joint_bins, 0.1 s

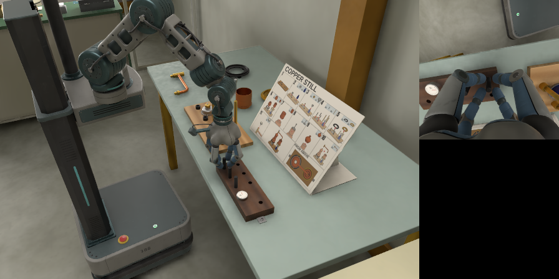R joints 103 -55 43 102 0 35 -76, 292 -459 783, 0 0 -100, 88 47 0, 26, tips 0 -23 157, 23 0 157, 0 22 157, -23 0 157. Torso joints 578. Base. Camera -124 -1236 1534, 34 72 -60, 89 -46 -4

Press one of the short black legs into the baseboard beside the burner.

128 128 128 128 128 128 128 25 128 128 128 128 128 128 128 128 128 128 128 128 128 128 128 128
